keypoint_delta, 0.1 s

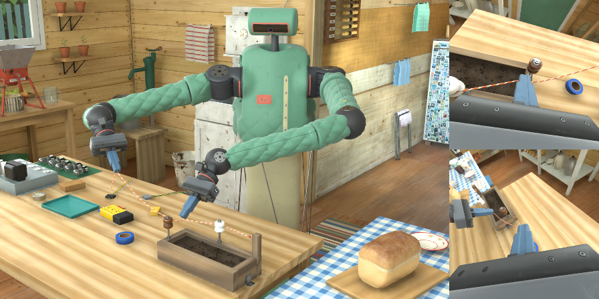R -344 555 1655, 37 61 -70, -89 1 -46, 0. L -127 677 1571, -50 62 -60, -77 0 64, 0. Camera 806, 0 29 96, 100 0 0

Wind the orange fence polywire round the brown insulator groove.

R497482452504497500496497496 L495492465496498501503497495
